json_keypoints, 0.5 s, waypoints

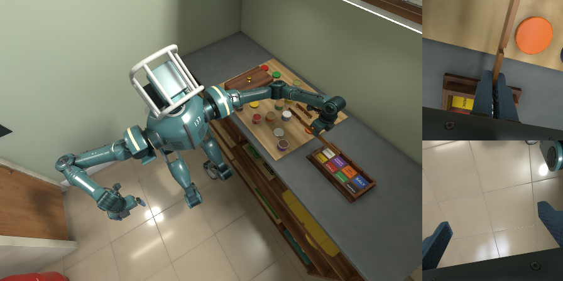R 229 -405 33, -1 -1 -100, 0 100 -1, 110. L 406 565 93, 1 0 -100, 1 100 0, 4. Base. Camera 622 -93 947, -48 19 -86, 51 85 -10
{"right": {"points": [230.2, -403.3, 153.1, 229.6, -469.6, 33.8, 229.4, -339.6, 32.4]}, "left": {"points": [404.3, 564.8, 212.8, 405.8, 576.8, 92.8, 405.7, 552.9, 92.8]}, "base": [0.0, 0.0, 0.000]}

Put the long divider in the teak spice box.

{"right": {"points": [231.1, -403.3, 152.8, 230.3, -469.7, 33.6, 230.1, -339.7, 32.1]}, "left": {"points": [404.5, 564.7, 212.8, 405.8, 574.8, 92.8, 405.7, 554.8, 92.8]}, "base": [128.0, -0.1, -0.004]}
